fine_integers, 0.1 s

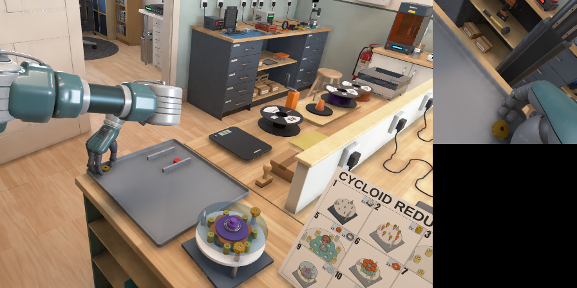R 361 39 19, 0 0 -100, -96 -27 0, 36, tips 15 21 124, 23 72 125, 6 73 125, -10 40 66, -21 39 60. Base. Camera -46 -775 659, 65 56 -51, 70 -70 12
36078,3931,1867,-25003,18991,-46,3595,1492,2145,12438,2342,7212,12536,617,7268,12513,-964,4003,6633,-2108,3908,5959,0,0,0

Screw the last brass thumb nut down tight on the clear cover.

36093,3939,1830,-24995,18986,-48,3015,1492,2546,12438,2342,6812,12536,617,6918,12513,-967,4008,6655,-2150,3909,5969,-3,0,-2
